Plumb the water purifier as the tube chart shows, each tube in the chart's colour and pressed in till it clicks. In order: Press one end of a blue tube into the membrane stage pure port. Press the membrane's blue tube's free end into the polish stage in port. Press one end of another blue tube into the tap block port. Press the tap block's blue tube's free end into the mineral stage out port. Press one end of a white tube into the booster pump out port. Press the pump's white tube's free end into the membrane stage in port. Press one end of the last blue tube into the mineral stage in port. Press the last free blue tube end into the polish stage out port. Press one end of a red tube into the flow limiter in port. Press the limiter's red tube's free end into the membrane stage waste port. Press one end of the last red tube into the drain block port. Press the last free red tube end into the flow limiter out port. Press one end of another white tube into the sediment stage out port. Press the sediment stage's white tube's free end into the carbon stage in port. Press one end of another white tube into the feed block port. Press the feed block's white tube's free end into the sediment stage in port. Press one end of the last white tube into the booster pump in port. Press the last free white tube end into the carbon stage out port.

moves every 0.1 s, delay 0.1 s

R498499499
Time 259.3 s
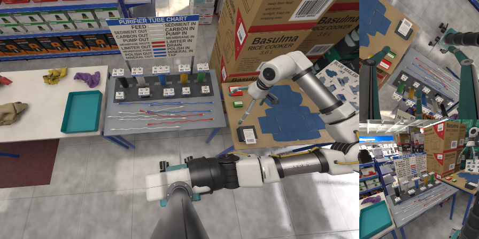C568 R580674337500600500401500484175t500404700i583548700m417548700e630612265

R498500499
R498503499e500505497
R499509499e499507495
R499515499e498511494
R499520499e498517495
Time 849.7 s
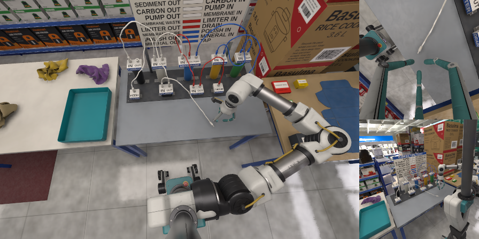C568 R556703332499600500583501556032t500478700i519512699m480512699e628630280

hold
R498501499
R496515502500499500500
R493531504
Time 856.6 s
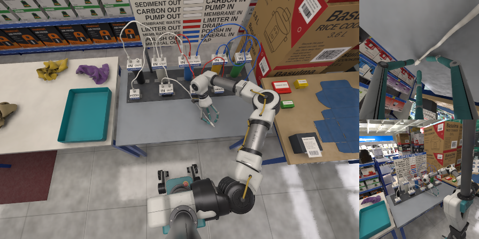C568 R550732339535582455580500560040t500478699i532513701m481511699e589636320

R513487486518500513500i488498499
R512488486518500514500i484497498
R512488486517500514500i486497498
R512489486517500514500
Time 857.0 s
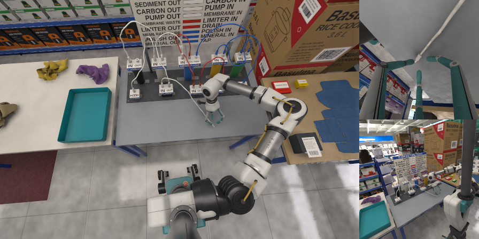C568 R554730336521594473580499560036t500478699i526513701m481511699e607633307

R512489487517500513500
R511490487516500512500
R508492490512500510500
R505494492509500507500
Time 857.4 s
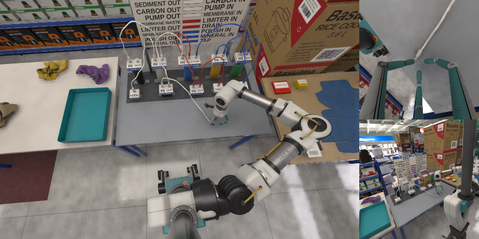C568 R557727334507599492580500560032t500478699i520512700m481511699e623635290

hold
hold
hold
hold
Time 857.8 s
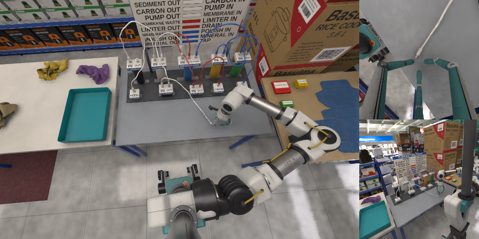C568 R557726333500600500580500560032t500478699i520512700m481511699e629638282

R489512506e491496514
R480524512
R479532513
R485532508
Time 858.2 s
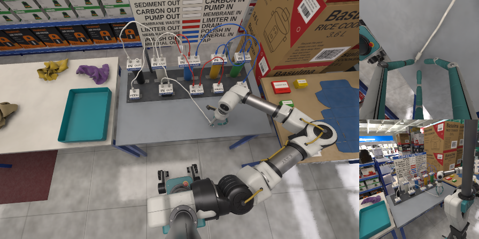C568 R554731335501600500580500560032t500478699i520512700m481511699e626637286

R493522502
hold
hold
hold
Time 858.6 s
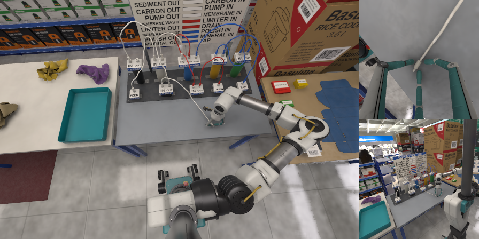C568 R552738337501600500580500560031t500478699i519511699m481511699e623638292

Rt500502500i498498500m502499500
Rt500504500i496497500m504497500
Rt500504500
Rt500504500i496497500m504498500
Rt500504500i496497500m504498500
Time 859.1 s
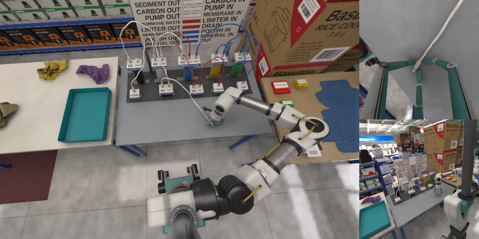C568 R552738337500600500580500560025t500481699i516510699m483510699e623638292

Rt500504500m504498500
Rt500504500i496498500m504498500
Rt500499500i500500501m504498500
Rt500503499i496497499m504497499
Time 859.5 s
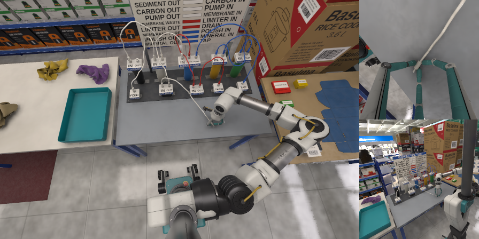C568 R552738337500600500580500560018t500485699i514508699m486508699e623638292

Rt500510496i487492495m512493495
Rt500518493i479487490m518489491
Rt500520492i478486489m518488491
R500500499499500500500t500520493i485485492m511487494
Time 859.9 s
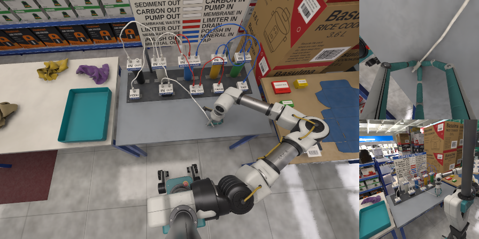C568 R552738337500600500580500560009t500486698i507507697m495507697e623638291

R499500501494501496500t500518494i489485494m510486495
R497501503488501491500i490484494
R496501504483500487500m509485495
R495502504481500485500e455493546
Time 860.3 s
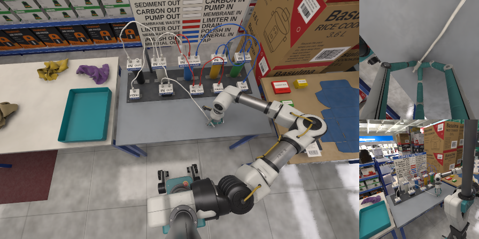C568 R552738337504600494580501560007t500486698i505506697m495506697e620638296

R495502504481500485500i490483493m508484494
R496503503481500484500
R496504503481500484500t500519493i491483494m507484494
R496504503481499485500
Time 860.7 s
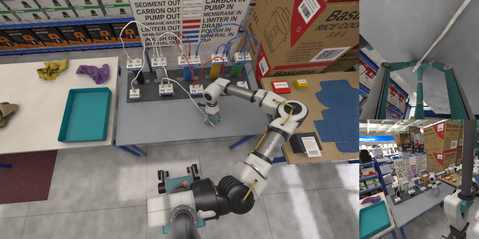C568 R552738337520594473580501560006t500486698i505506697m495506697e605636310

R496505502481499485500i493483495m507484495
R497505502482499486500
R497504500487500489500i495483495m507485495
hold
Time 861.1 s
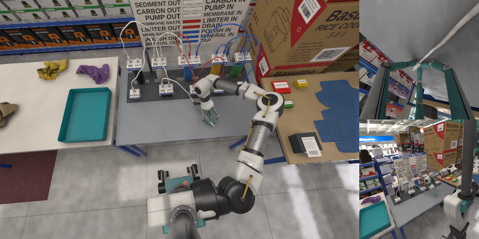C568 R552738337535581453580501560006t500485698i504505696m494505697e589639321

Ri498483496m507485494
hold
hold
R499499499t500521492i499483497m506485495
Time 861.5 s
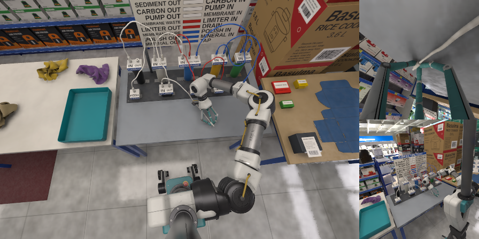C568 R552738337539577448580500560006t500485699i503505696m494504697e585641323

hold
hold
hold
hold
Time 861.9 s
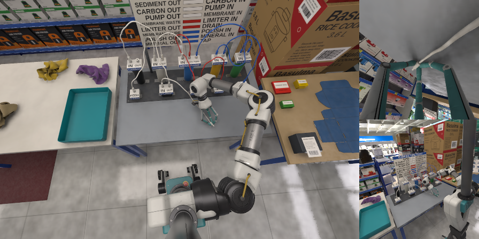C568 R552738337539576448580500560006t500484699i503504696m493503697e584641323

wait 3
Ri498487497m508488495
Rt500510497i499494499m503493498
Rt500499500i500499500m499500500
R500499499t500499500i501500500m499500500
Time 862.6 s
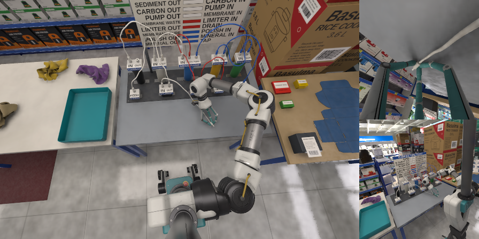C568 R551738337539576448580500560007t500484699i503505696m493504697e584641323

Rt500499500i502501500m499501500
Rt500499500i503501500m498501500
Rt500497500i504502501m497502500
Rt500494500i513506502m492505501
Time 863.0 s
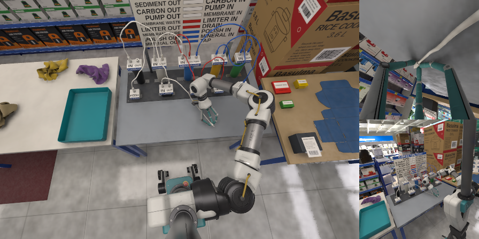C568 R552738337539576448580500560011t500481699i504505696m491505697e584641323

Rt500494500i518507503m492505501
R499499499t500498500i521508504m493504501
Rt500502500i522508505m496502501
R497496503501500501500i523508506
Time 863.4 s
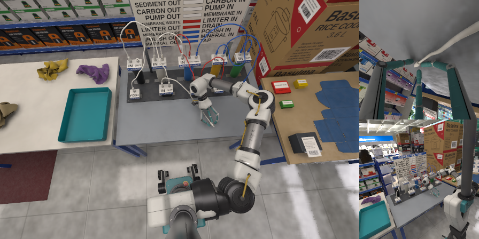C568 R552737337539576448580500560025t500476699i509508695m482510698e584641323

R494488508502500502500i525508507m499501501
R497484507506500504500i526508506
R502484500510500508500i522506504
R508485492515500511500
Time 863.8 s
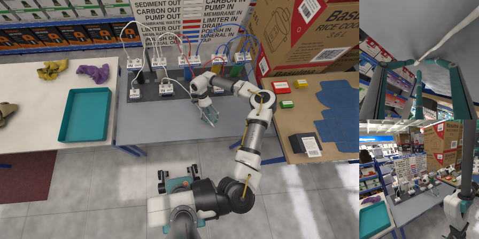C568 R551734339537579451580500560035t500478699i525513700m481511700e585639323

R512486488517500513500i509502502
R512487486518500513500i498499500
R512488486518500514500i486496498
R512488486517500514500i485495498
